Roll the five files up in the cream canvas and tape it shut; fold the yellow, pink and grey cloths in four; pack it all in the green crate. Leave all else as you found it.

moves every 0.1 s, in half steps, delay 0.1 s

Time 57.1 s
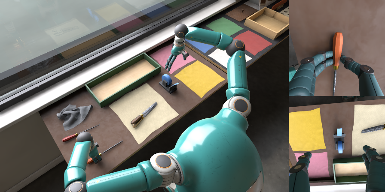C553 R548717477500600500420500440126t500425646i512574647m488574647e618672455 L425775350500600500441500581013t500515644i512484646m488484645e440686283

L501470502
L503462503500502500500
L507452508500512500500
L512444513500520500500
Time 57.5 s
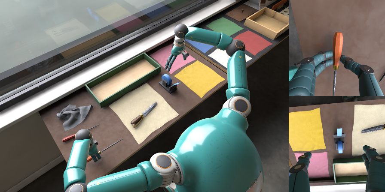C553 R548717477500600500420500440126t500425646i512574647m488574647e618672455 L426768351500600500442500582013t500515644i512484646m488484645e441685281

L524440522500528500500
L533442531500532500500
L536456535500534500500e495488523
L537472537500534500500
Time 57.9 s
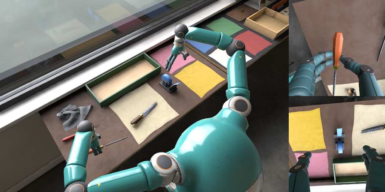C553 R548717477500600500420500440126t500425646i512574647m488574647e618672455 L432755356500600501462499592013t500515644i512484646m488484645e441683282

L535484537500534500500
L534494535499534498500
L532496536499534498500
L534496540500534500500
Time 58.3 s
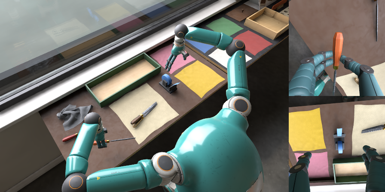C553 R548717477500600500420500440126t500425646i512574647m488574647e618672455 L440752364500600500487500599013t500515644i512484646m488484645e439682288

L532498542500534500500
L530498543502534499500
L530498543502534499500
L531498545500534500500e494496548
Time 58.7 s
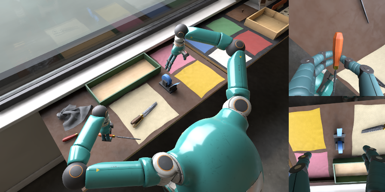C553 R548717477500600500420500440126t500425646i512574647m488574647e618672455 L447751373500600500513500599013t500515644i512484646m488484645e437682298

L531498545500534500500e497492549
L531496545502534499500
L531498545502534499500
L530500543500534500500
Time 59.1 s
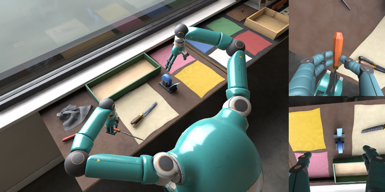C553 R548717477500600500420500440126t500425646i512574647m488574647e618672455 L454751383500600500539500592013t500515644i512484646m488484645e436682309

L530500543500534500500
L530498543502534499500
L531498538502534499500
L531500536501534502500
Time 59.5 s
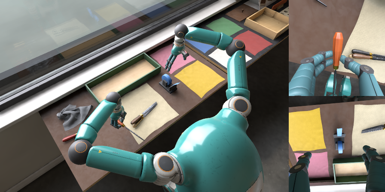C553 R548717477500600500420500440126t500425646i512574647m488574647e618672455 L461751392501600500561500579013t500515644i512484646m488484645e437683320

L531500536501534502500
L532498536502534499500
L531500532502534499500
L533500529500534500500e513496542
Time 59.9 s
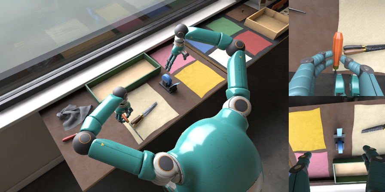C553 R548717477500600500420500440126t500425646i512574647m488574647e618672455 L468750400500600500580500560013t500515644i512484646m488484645e438684330

L533500529500534500500
L533500529500534500500
L534502527502534499500
L534504527502534499500
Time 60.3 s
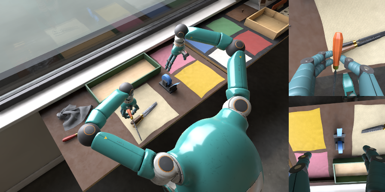C553 R548717477500600500420500440126t500425646i512574647m488574647e618672455 L476751407500600500593500537013t500515644i512484646m488484645e441684339

L534504527500534500500
L534502527500534500500
L532502528502534499500i500517493
L531504526502534499500
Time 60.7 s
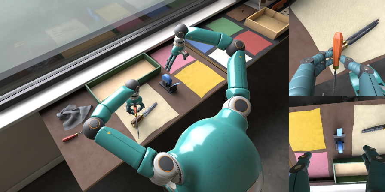C553 R548717477500600500420500440126t500425646i512574647m488574647e618672455 L483751413500600500599500512013t500515644i512484646m488484645e445685347

L533506523500534500500
L533506523500534500500
L531506524500534500500
L531506524502534499500e520502529
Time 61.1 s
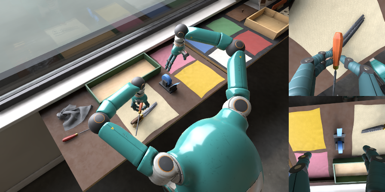C553 R548717477500600500420500440126t500425646i512574647m488574647e617672455 L491753418500600500599500485013t500515644i512484646m488484645e449687354

L530508522502534499500e522500531
L530508522500534500500
L528508522500534500500
L528508521502534499500
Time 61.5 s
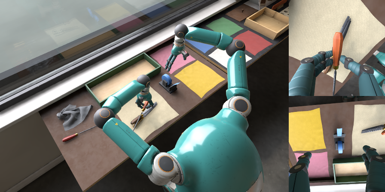C553 R548717477500600500420500440126t500425646i512574647m488574647e618672455 L497755423500600500592500460013t500515644i512484646m488484645e453688361

L527510519502534499500
L527510519502534499500
L525514519500526500500
L523518518500518500500
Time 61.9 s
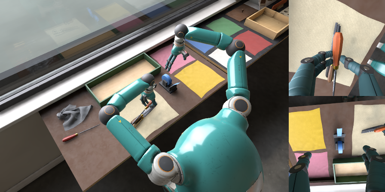C553 R548717477500600500420500440126t500425646i512574647m488574647e618672455 L503757427500600500578500438013t500515644i512484646m488484645e458691366

L520524517500512500500
L518526515502508499500
L514522510502506499500
L509516508500506500500
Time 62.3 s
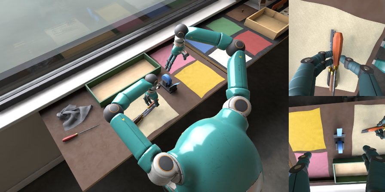C553 R548717477500600500420500440126t500425646i512574647m488574647e618672455 L508762430501600500573500431013t500515644i512484646m488484645e462694370

L504508505
hold
L499500498
hold
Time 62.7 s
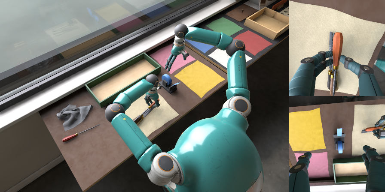C553 R548717477500600500420500440126t500425646i512574647m488574647e618672455 L509764431500600500571500430013t500515644i512484646m488484645e463695372

hold
L503502497
L508504491500498500500
L511506488
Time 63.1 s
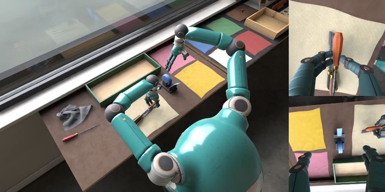C553 R548717477500600500420500440126t500425646i512574647m488574647e618672455 L509764430500600500571500430013t500515644i512484646m488484645e463695371

L510508486500496500500
L509510489500496500500
L506512492500496500500
L505514496
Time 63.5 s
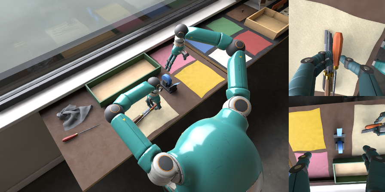C553 R548717477500600500420500440126t500425646i512574647m488574647e618672455 L511766428500600500573500432013t500515644i512484646m488484645e462696371

L502514499
L500512500
L500512500
L500510500
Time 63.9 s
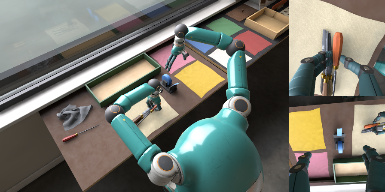C553 R548717477500600500420500440126t500425646i512574647m488574647e618672455 L511769428500600500574500432013t500515644i512484646m488484645e462698371

L500508500
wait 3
L500500500
L500502500
L500504500
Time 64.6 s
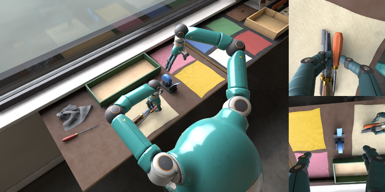C553 R548717477500600500420500440126t500425646i512574647m488574647e618672455 L511771428500600500574500432013t500515644i512484646m488484645e462699371

L500506500
L500506500
L500504500
L500504500
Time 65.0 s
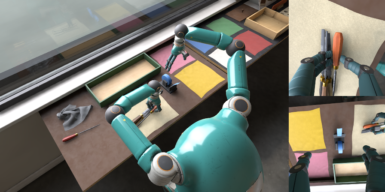C553 R548717477500600500420500440126t500425646i512574647m488574647e618672455 L511772428500600500574500432013t500515644i512484646m488484645e462699371

L500506500
L500506500
L500504500
L499504498
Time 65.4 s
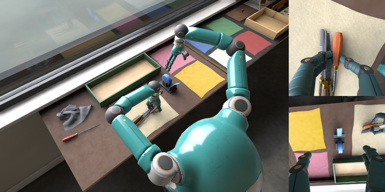C553 R548717477500600500420500440126t500425646i512574647m488574647e618672455 L511773428500600500574500432013t500515644i512484646m488484645e463700372

L499504498
L500504500
L500500500
L500498500
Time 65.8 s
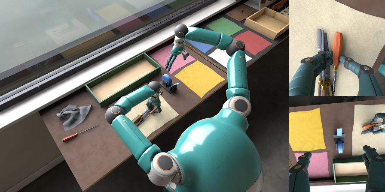C553 R548717477500600500420500440126t500425646i512574647m488574647e618672455 L511774428500600500574500432013t500515644i512484646m488484645e463701372

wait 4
Lt500482492
hold
Lt500484493i500516493m500514495
Lt500487495i500513495m500511497
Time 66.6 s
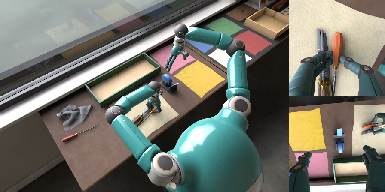C553 R548717477500600500420500440126t500425646i512574647m488574647e618672455 L511773428500600500574500432013t500515644i512484646m488484645e463701372

Lt500490497i500511496m500508498
Lt500495499i500505499m500504499
Lt500499499i500501500m500500499
Lt500500499i500499500m500499500
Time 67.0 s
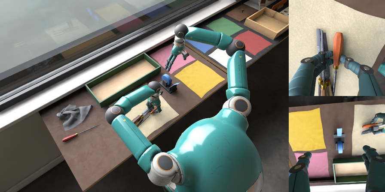C553 R548717477500600500420500440126t500425646i512574647m488574647e618672455 L511773428500600500574500432015t500516645i512484646m488485646e463700372

L502498499t500498499i500501500m500501500
L503498497t500499499i500500499m500500499
L503500497t500502499i500497499m500497499
Lt500504499i500495499m500495499
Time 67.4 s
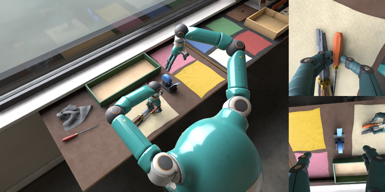C553 R548717477500600500420500440126t500425646i512574647m488574647e618672455 L512773427500600500574500432017t500517645i512483646m488483646e463700372

Lt500504500i500495500
Lt500504501i500497501m500497501
Lt500503501m500498501
Lt500503501i500498501m500498501
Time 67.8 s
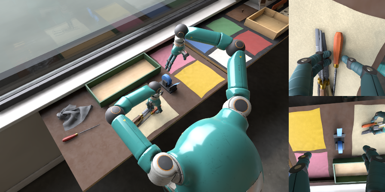C553 R548717477500600500420500440126t500425646i512574647m488574647e618672455 L512773427500600500574500432026t500521644i512478646m488479645e463700372

L500492500m500498501
L500480500t500503501i500498501m500497501
L500468500i500498500
L500458500t500502500
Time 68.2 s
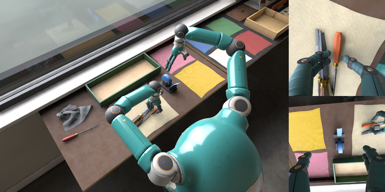C553 R548717477500600500420500440126t500425646i512574647m488574647e618672455 L512771427500600500574500432031t500524645i512476647m488476647e462699371

L497454499500494500500t500502500i500498500m500498500
L493452498498484501500
L482452495498474501500
L468452491500468500500t500501500i500499500
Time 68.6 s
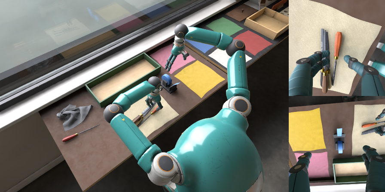C553 R548717477500600500420500440126t500425646i512574647m488574647e618672455 L511762427500600500577500437035t500527646i512474647m488474647e462694370

L457458484500468500500
L448462483498466501500
L446472484498466501500
L448484481500466500500
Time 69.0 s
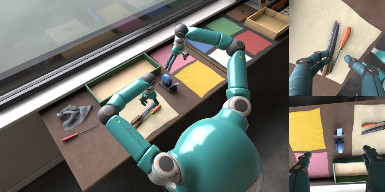C553 R548717477500600500420500440126t500425646i512574647m488574647e618672455 L502752424500600500591500458037t500528646i512474647m488474647e456689364

L448494481500466500500
L448498483498466501500
L448500483498466501500e479490467
L444500482500466500500
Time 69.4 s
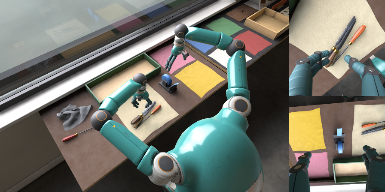C553 R548717477500600500420500440126t500425646i512574647m488574647e618672455 L491750420500600500599500483037t500528646i512474647m488474647e450687356

L441500481500468500500
L441502481500468500500
L439500480499466503500
L437500480499466503500
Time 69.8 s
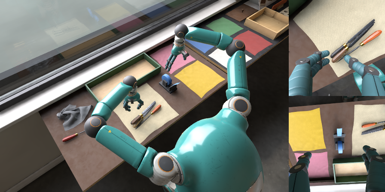C553 R548717477500600500420500440126t500425646i512574647m488574647e618672455 L478750416501600500600499508037t500528646i512473647m488474647e445686348

L435500481500466500500
L434502479500466500500
L434500477500466500500
L434500477500466500500
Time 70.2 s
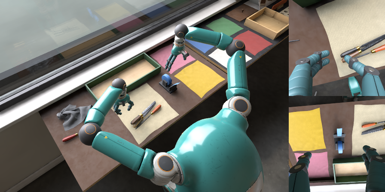C553 R548717477500600500420500440126t500425646i512574647m488574647e618672455 L463750412500600500594500534037t500528646i512473647m488474647e441686340

L434500479500466500500e491496471
L433502480498466501500e493494473
L433500480498466501500
L434500479500466500500
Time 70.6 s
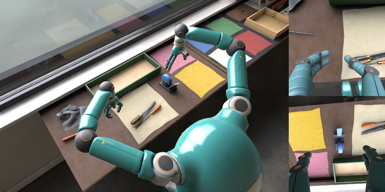C553 R548717477500600500420500440126t500425646i512574647m488574647e618672455 L449750407500600500582500557037t500528646i512473647m488474647e439686333

L434500477501468502500
L436502476501468502500
L436500478500466500500
L437500480500466500500
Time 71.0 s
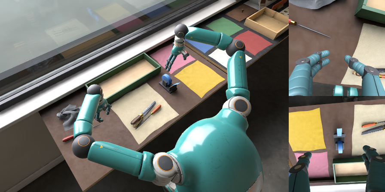C553 R548717477500600500420500440126t500425646i512574647m488574647e618672455 L434750402500600500565500576037t500528646i512473647m488474647e437687327

L439502480498466501500
L441502479498466501500
L443500480501466502500
L445500480501466502500
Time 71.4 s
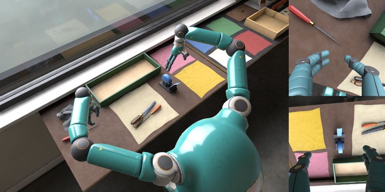C553 R548717477500600500420500440126t500425646i512574647m488574647e618672455 L420750398501600499542500591037t500528646i512473647m488474647e436688325

L447502479500466500500
L450502480500466500500
L452502482501468502500e499500503
L455504483499468503500e503498501
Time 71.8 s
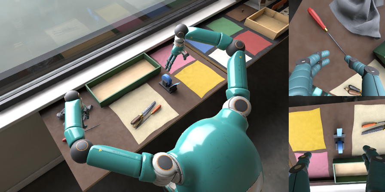C553 R548717477500600500420500440126t500425646i512574647m488574647e618672455 L409750394501600500517500598037t500528646i512473647m488474647e436689323

L455508483500466500500e501502508
L453514484500466500500
L453516484500466500500
L457520482498466501500
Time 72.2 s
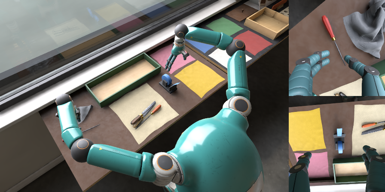C553 R548717477500600500420500440126t500425646i512574647m488574647e618672455 L398752390500600500492500600037t500528646i512473647m488474647e436689325

L461522483499466503500
L465524484501466502500
L470526484500468500500
L477528486500472500500
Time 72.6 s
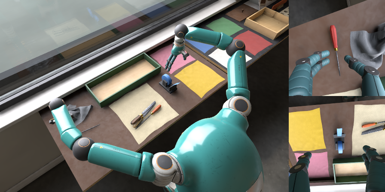C553 R548717477500600500420500440126t500425646i512574647m488574647e618672455 L389757386500600500466500594037t500528646i512473647m488474647e436693327

L484530490501480502500
L491532490
L494530494
L494524496
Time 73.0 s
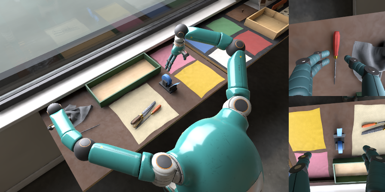C553 R548717477500600500420500440126t500425646i512574647m488574647e618672455 L386763384500600500452500588037t500528646i512473647m488474647e436697328

L497514499
L500506500
hold
hold
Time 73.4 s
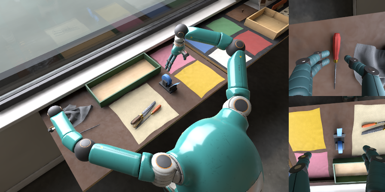C553 R548717477500600500420500440126t500425646i512574647m488574647e618672455 L385767383500600500453500588037t500528646i512473647m488474647e436699329

L502506499
L504514499t500499500
L504522499
L504524499i500501500m500501500
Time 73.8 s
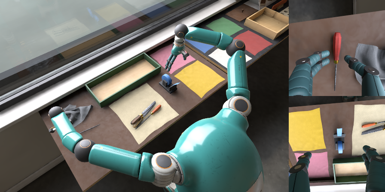C553 R548717477500600500420500440126t500425646i512574647m488574647e618672455 L385769383499600500453500588037t500527646i512473647m488474647e436699328

L504522501
L502518499
L502512499
L500508500
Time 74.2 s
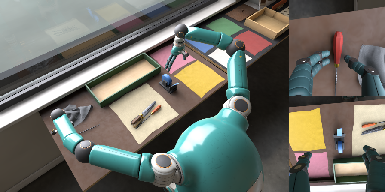C553 R548717477500600500420500440126t500425646i512574647m488574647e618672455 L386774383500600500453500588035t500527646i512474647m488474647e436701328

hold
L500502500
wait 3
Lt500496499i500503499m500503499
Lt500498500i500502500m500502500
Lt500496499i500503499m500503499
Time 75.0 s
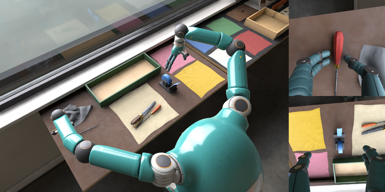C553 R548717477500600500420500440126t500425646i512574647m488574647e618672455 L386775383499600500453500588032t500525645i512476646m488476646e436702328

Lt500498500i500502500m500503500
Lt500497500
Lt500493498i500505499m500505499
Lt500499500i500501500m500501500
Lt500496499i500504499m500504499
Lt500502501i500499501m500499501
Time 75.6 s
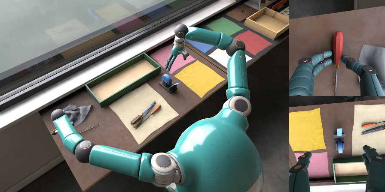C553 R548717477500600500420500440126t500425646i512574647m488574647e618672455 L386775383499600500453500588022t500519644i512480646m488480646e436702328

Lt500497500i500503500m500503500
Lt500501501i500501501m500500501
Lt500498500i500502500m500502500
Lt500499501i500502501
Lt500497499i500503499m500503499
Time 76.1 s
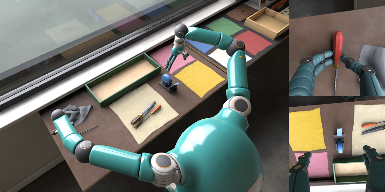C553 R548717477500600500420500440126t500425646i512574647m488574647e618672455 L386775383499600500453500588019t500518645i512482646m488482646e436702328

Lt500500501i500501500m500501500
Lt500498499i500502499m500502499
Lt500495498i500504499m500504499
Lt500492497i500505498m500505498
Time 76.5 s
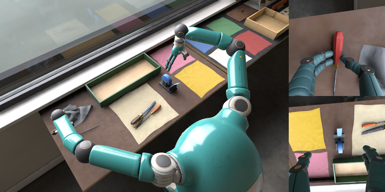C553 R548717477500600500420500440126t500425646i512574647m488574647e618672455 L386775383499600500453500588017t500517645i512483646m488483646e436702328

Lt500489496i500509497m500508498
Lt500485494i500512496m500512496
Lt500481491i500516494m500516494
Lt500480491i500516494
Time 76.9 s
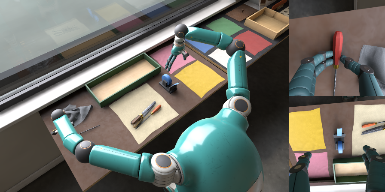C553 R548717477500600500420500440126t500425646i512574647m488574647e618672455 L386775383499600500453500588013t500515644i512484646m488485646e436702328

Lt500480490i500517493m500516493
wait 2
L501490502
L501480502
L501468502
L504460501499502498500
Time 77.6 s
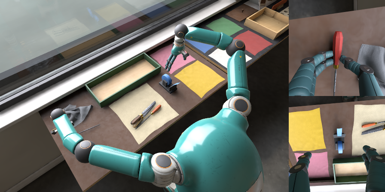C553 R548717477500600500420500440126t500425646i512574647m488574647e618672455 L386773383499600500453500588013t500515644i512484646m488485646e436701328

L509454503499510498500
L519450507500520500500
L535446512500528500500
L553444515500534500500
